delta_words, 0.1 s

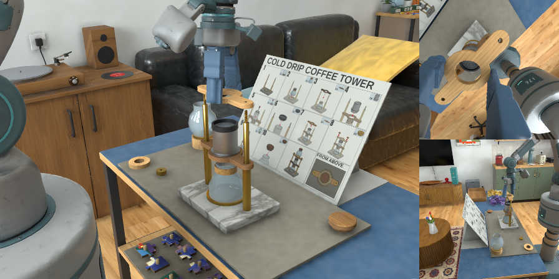R 1 263 838, -7 99 -14, -46 -16 -88, 75. Base. Camera 542, -2 39 92, 100 4 0

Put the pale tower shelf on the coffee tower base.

R down 4 away 1 tipaway 0 close 6 B500500500
